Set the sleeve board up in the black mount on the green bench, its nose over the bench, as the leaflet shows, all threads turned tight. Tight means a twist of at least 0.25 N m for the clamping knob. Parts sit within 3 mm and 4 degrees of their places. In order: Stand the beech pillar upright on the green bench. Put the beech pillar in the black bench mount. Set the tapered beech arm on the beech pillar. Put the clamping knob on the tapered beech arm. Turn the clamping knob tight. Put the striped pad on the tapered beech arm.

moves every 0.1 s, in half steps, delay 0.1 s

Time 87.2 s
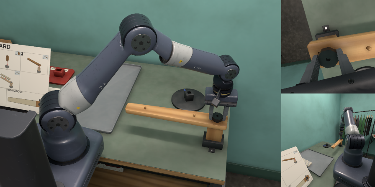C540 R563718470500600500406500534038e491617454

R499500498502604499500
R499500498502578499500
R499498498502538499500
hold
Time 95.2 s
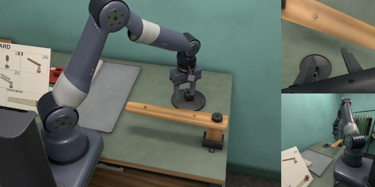C540 R526712500500600499416500445056e467602465

R407516576500436500500
R404518575500436500500
R404520575501436502500
R406520574501436502500
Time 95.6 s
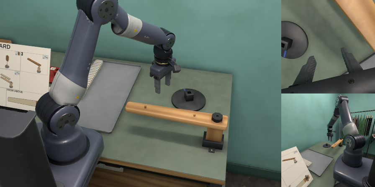C540 R508715514501600499446500416056e459601472

R407520573501438502500
R407522573501438502500
R408522575500436500500
R405524577500436500500
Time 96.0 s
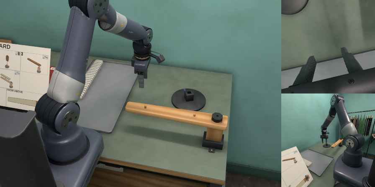C540 R488720530500600500491500400056e452603481

R407524576501436502500
R407526573501436502500
R407526573501436502500
R407526573501436502500
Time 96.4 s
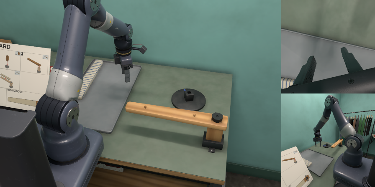C540 R468725547501600500539499408056e444608492

R407526573501436502500
R407528573500438500500
R409530572500438500500
R407532573501436502500
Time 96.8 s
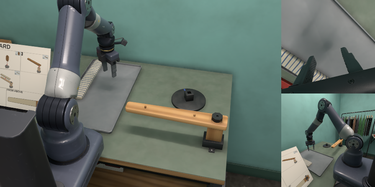C540 R448732563501600499577499436056e435616504

R414532569501442502500
R422534563501456502500
R434532552501470502500
R454528535501484502500
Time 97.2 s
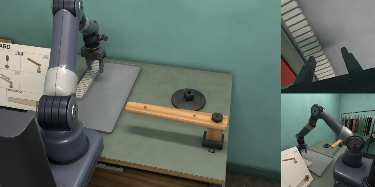C540 R430739578500600499595500469056e426627514

R472524522502492499500
R490512510
R498502501501500502500
hold
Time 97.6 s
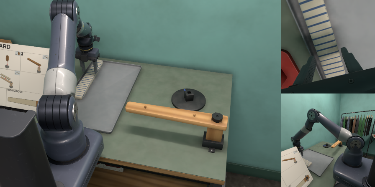C540 R424744582501600499597499475056e424631516

hold
R500498497
hold
R502498496
R504498495
hold
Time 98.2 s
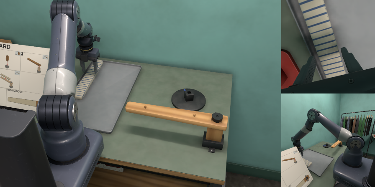C540 R424743582500600500597500475056e425631516

hold
hold
R497516495
R495532493
R495538493
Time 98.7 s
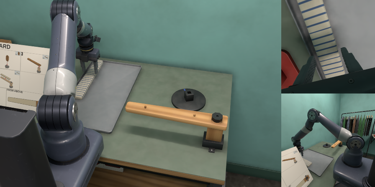C540 R424746581500600500597500475056e424633517

R499530496
R500518497
hold
hold
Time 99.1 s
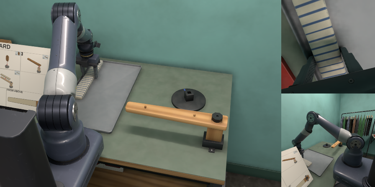C540 R424752581500600500597500475056e424635519

hold
R502498499500500500460
R502498499500500500460
R500498497500500500460
R500498497502500499490
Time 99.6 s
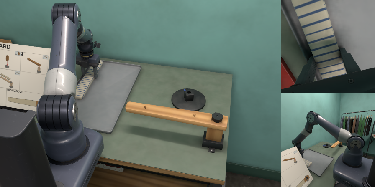C540 R424752581500600500597500475051e424635519

R502484496502498499490
R505464497500498500490
R513446491500494500500
R526436484500484500500
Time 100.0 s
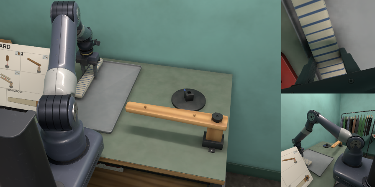C540 R425745580500600500597500477051e425631516

R540436474500476500500
R553440467500468500500
R558448461500464500500
R561452454499464498500
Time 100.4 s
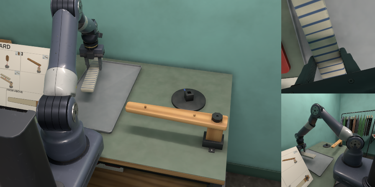C540 R435733574500600501600500500051e430620508

R560458450497464500500
R561460447498464501500
R561464444500464500500
R562466442499464498500
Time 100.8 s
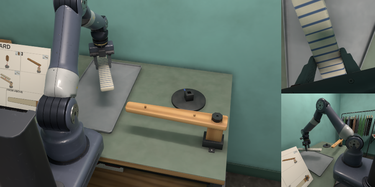C540 R448725563500600500596500527051e436611499

R558470439499462498500
R556472438500462500500
R557472435500462500500
R556474433499464498500
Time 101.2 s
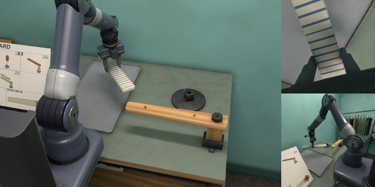C540 R460719550500600501585500552051e441604489

R553478430499464498500
R551480430499464498500
R550480428499462498500
R548482426500462500500
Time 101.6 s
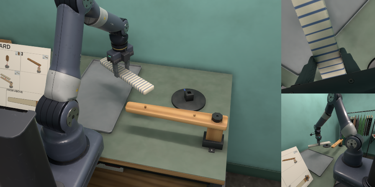C540 R472714535500600500567499574051e444599478

R548484426500464500500
R547486425499464498500
R543488426499464498500
R543490426499464498500
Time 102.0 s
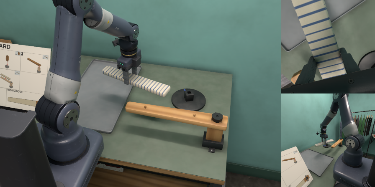C540 R482712519500600501545499589051e446595468

R541492427499466498500
R538496429497472500500
R530502439497480500500
R522508455500490500500
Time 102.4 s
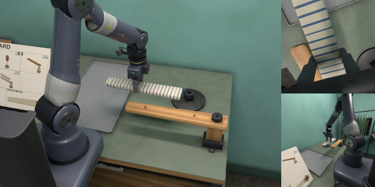C540 R490711504500600500525500597051e447593461

R513508476500496500500
R505506489
hold
hold
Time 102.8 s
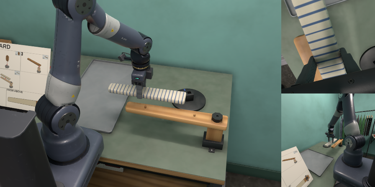C540 R491713501500600500523500597051e448593460

hold
hold
hold
R500498503
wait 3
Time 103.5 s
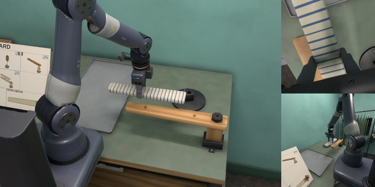C540 R491713501500600500523500597051e448593461

R514500482
R531502468
R549504451500502497500
R557506442
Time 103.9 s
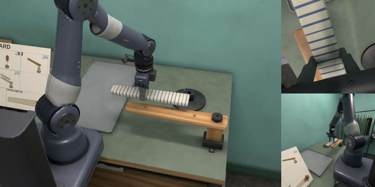C540 R497713496500600500524500597051e451594459

R556506441499502498500
R549506451
R537508462
R524510475
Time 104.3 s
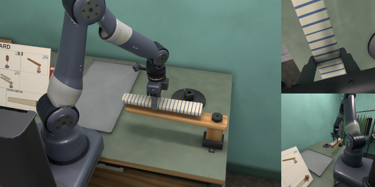C540 R508715485501600500525500597051e456595456

R511510487
R504510495
R498510497
R498510497
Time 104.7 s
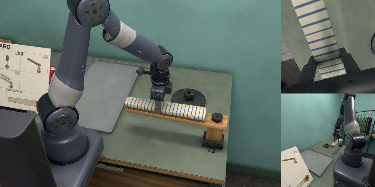C540 R509717483501600500525499597051e458596456

R498512497
R498510497
hold
hold
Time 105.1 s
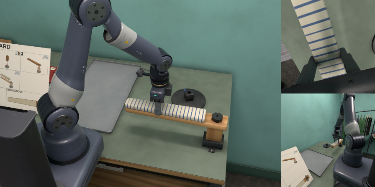C540 R509719483501600500525499597051e459596457

hold
R499498498500500500500
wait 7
R499500498500500500526
hold
hold
R500498500
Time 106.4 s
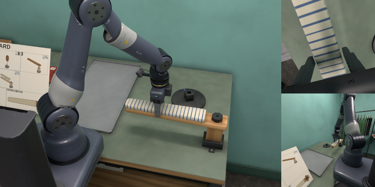C540 R509719483501600500525499597070e459596457

hold
hold
R500496500
R499478498
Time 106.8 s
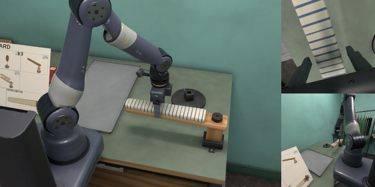C540 R509718483501600500525499597077e459596457

R497458495
R496452491
R494452485
R492442469
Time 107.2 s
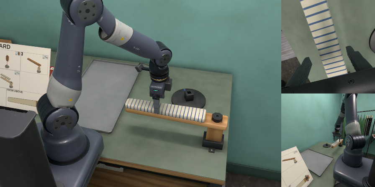C540 R509709481501600500525499597077e452593453

R489428454
R487418443
R484420443498500501500
R486434453
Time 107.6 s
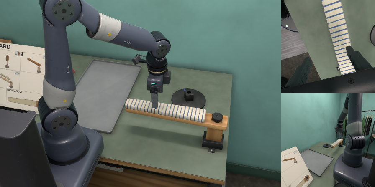C540 R506693470501600501525499597077e439589444

R490454465
R497478482
hold
R500500500
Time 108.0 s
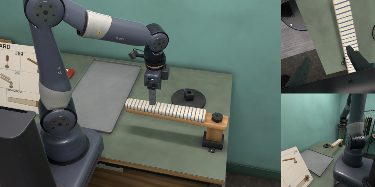C540 R505686466501600500525500597077e433588441

hold
hold
hold
hold
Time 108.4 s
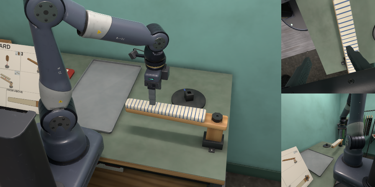C540 R505686466501600500525500597077e433588441

hold
hold
hold
hold
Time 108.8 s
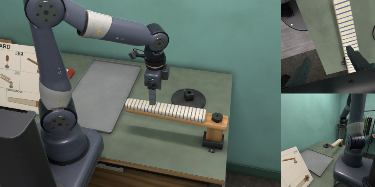C540 R505686466501600500525500597077e433588441

done
